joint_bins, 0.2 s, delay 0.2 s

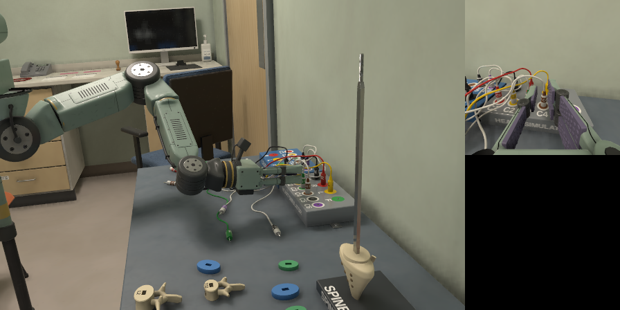R joints -30 105 117 114 -8 -82 58, 884 -128 858, 99 10 -12, 10 -99 5, 19. Torso joints 567. Base. Camera 608 -1082 1221, 13 94 -30, 99 -16 -6

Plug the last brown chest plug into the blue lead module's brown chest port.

116 129 99 137 90 123 152 40 128 128 128 128
